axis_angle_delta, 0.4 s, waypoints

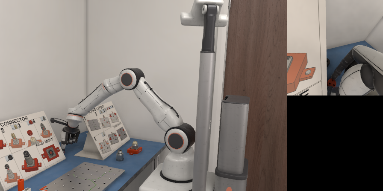R 805 -133 23, 20 10 -97, 57 -82 4, 11, tips 22 41 177, 22 84 178, 9 62 102, -14 57 91, -30 56 82. Base. Camera -217 1196 614, 36 -92 -15, -93 -36 3

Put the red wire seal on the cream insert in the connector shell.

position: -0.8 0.0 0.7; rotation: -0.77 0.58 0.26 3.8; gripper: 0.0; thumb: 0.1 1.5 -0.4; index: 0.2 -1.3 -0.4; middle: 0.0 0.0 -0.7; ring: 0.0 0.1 -0.6; little: 0.0 0.2 -0.5
base: 0.0 -0.1 0.0
